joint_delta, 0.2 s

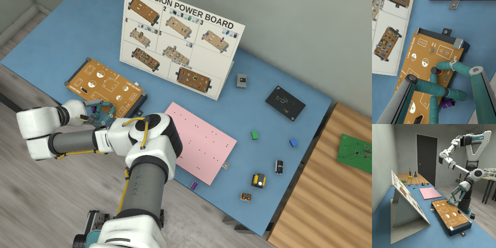R joints 57 10 -108 87 25 -100 -42, 569 -51 57, 49 -49 -72, -51 51 -69, 40, tips 0 54 154, 11 6 200, -12 6 201. Torso joints 480. Base. Camera 160 -290 983, 34 -3 -94, -1 -100 3

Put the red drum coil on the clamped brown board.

R500500500500500500500499t500500500i503501499m497502500 B500500500
